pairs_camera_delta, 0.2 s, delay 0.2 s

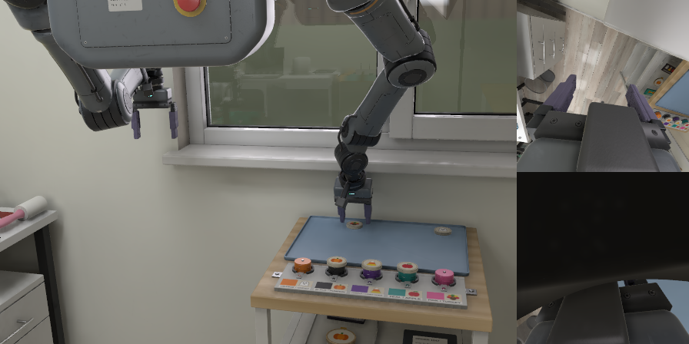R 262 121 1605, 16 76 63, 96 4 -29, 58. L -280 -104 1623, 4 96 27, 99 0 -13, 94. Base. Camera 586, -4 -96 -27

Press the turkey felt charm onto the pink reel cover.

R: position x=-1 y=+8 z=+2 rotation rx=+0.1 ry=-0.1 rz=+0.0 grip=-22 | L: position x=+0 y=+0 z=+0 | base forward=+0 left=+0 turn_left=+0.0
